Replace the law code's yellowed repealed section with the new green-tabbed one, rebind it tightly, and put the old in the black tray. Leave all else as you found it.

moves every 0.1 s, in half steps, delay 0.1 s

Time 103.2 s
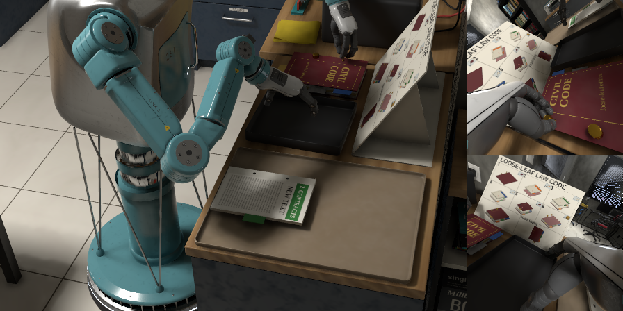C539 R518760616511594531594500467096t515488623i521606624m504606625e458745549 L559771694500600500454500589010t516466624i523444624m507440625e499706763

L498502490500510500500t499491497
L494502482500522500500t499492498i500501500
L492502475500530500500t499493498
L492502472502532501500
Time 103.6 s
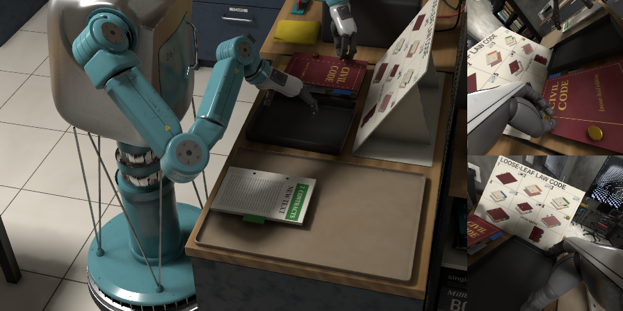C539 R518760616511594531594500467096t515488623i521606624m504606625e458745549 L559772691500600500463500593008t516465624i523445624m506440625e500706762

L493502474502532501500t499494498m500505498
L493502474500532500500t498495499e521504478
L492506478500528500500t498496499i500499500e520500480
L494508482500522500500
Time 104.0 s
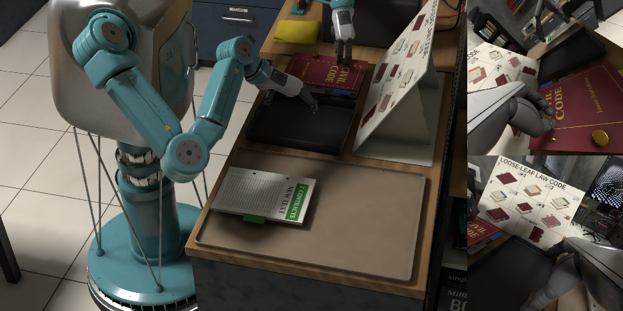C539 R518760616511594531594500467096t515488623i521606624m504606625e458745549 L557772685500600500486500599009t516466624i523445624m506440625e505708757

L496512489500512500500
L500514497t499497499m500503499
L500510500500502500500t500499500m500501500
Lt500501500m500499500
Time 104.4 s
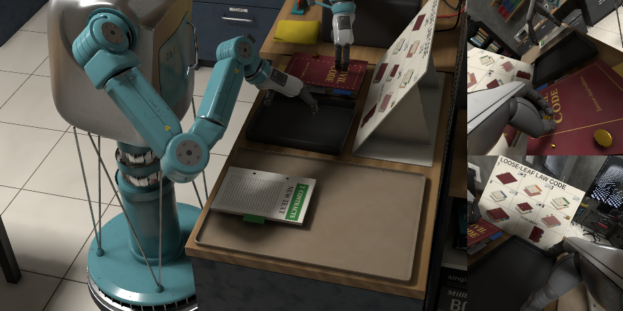C539 R518760616511594531594500467096t515488623i521606624m504606625e458745549 L556775683500600500494500600010t516467624i523444624m506440625e507709754

Lt500501500i500499500
L500500500500498500500t500499500i500499500
L500488500t500501500
L499474502500500500500t500502500i500498500m500498500
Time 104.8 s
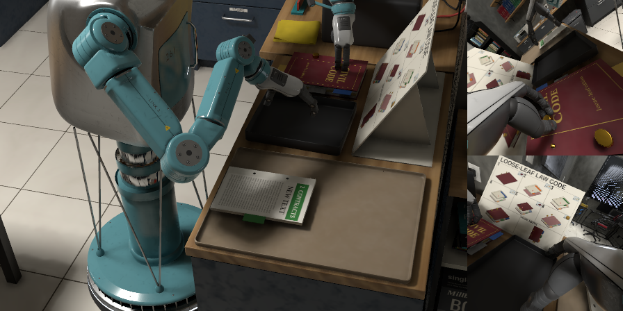C539 R518761616511594531594500467096t515488623i521606624m504606625e458745549 L556775683500600500494500600012t516468625i523444624m506438625e507709754

L495472506500508500500t500507500i500492501m500493500
L490480512500518500500i501491501
L485490518500526500500t499504500i501493501m500496500
L482496521500532500500t499500500m501500500
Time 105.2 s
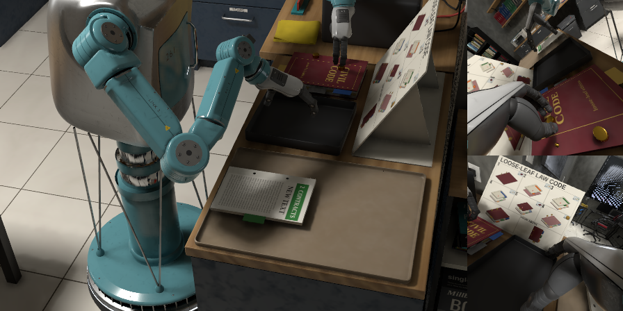C539 R518760616511594531594500467096t515488623i521606624m504606625e458745549 L555770685500600500503500600025t516474625i524436625m506432625e507708755

L478500523500534500500t499500500i500498500
L478500523502534501500i500498500
L479500524502534501500
L481500523499534502500m499499500
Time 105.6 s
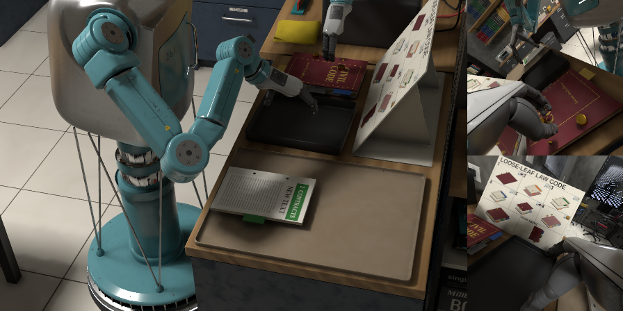C539 R518760616511594531594500467096t515488623i521606624m504606625e458745549 L550769690501600501528499596026t515474625i524433625m507433625e506708756

L479500522499534502500
L478500523502534501500
L478500523502534501500
L481500523502534501500t500501500e501494498
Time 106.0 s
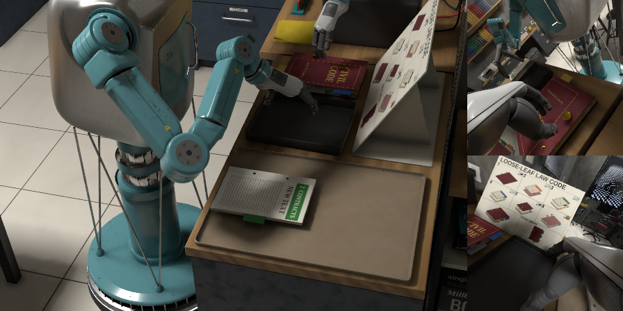C539 R518760616511594531594500467096t515488623i521606624m504606625e458745549 L546769695500600500551500586027t515474625i524432625m506432625e506709756

L481500523500534500500e504492498
L482500521500530500500
L488502514502520501500
L496500505
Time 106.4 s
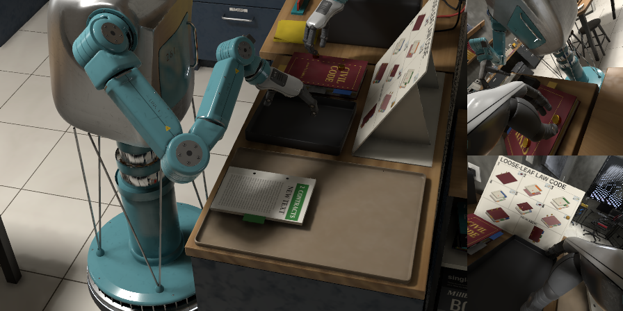C539 R518761616511594531594500467096t515488623i521606624m504606625e459745549 L542769700500600500569500572028t515475625i524432625m506432625e506708756

hold
hold
L498508499500502500500t500499500i500501500m500501500
L498516499500508500500i500499500
L500518500500518500500t501495499i500502500m500502499
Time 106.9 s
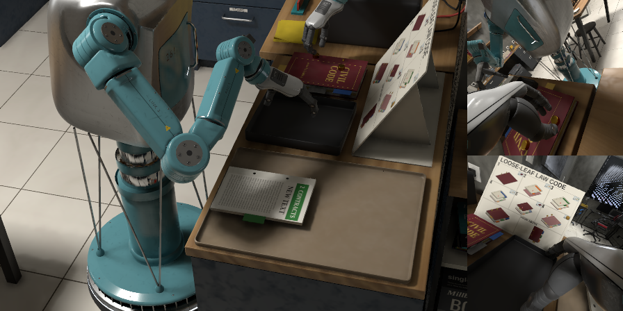C539 R518760616511594531594500467096t515488623i521606624m504606625e459745549 L542770700500600501571500570027t515475625i524432625m506432625e507708755

L500516500500528500500t500497500m500502500
L500514500500532500500t500495500i500505500m500505500
L500512500500532500500i500505500
L500508500500520500500t500496500i500505500m500505500
